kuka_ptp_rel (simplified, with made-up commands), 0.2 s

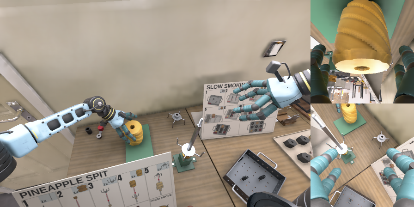R joints 75 119 -66 126 132 -67 39, 354 -353 378, 37 53 -76, 82 -58 0, 76, tips 19 -46 131, 19 46 131, -19 46 132, -19 -46 131. L joints 69 28 -91 73 -72 57 24, 509 18 120, -9 -56 -82, 99 -16 0, 112, tips 18 66 131, 19 -66 131, -19 -66 131, -19 66 131. Torso joints 809. Base. Head -13 47. Camera 131 -19 689, 67 -15 -73, -22 -98 0

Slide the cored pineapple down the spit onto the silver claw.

R: GRIP(76.4)
L: PTP_REL {A1 -1.20, A2 -0.85, A3 -0.12, A4 -1.82, A5 0.04, A6 -0.64, A7 -1.46}
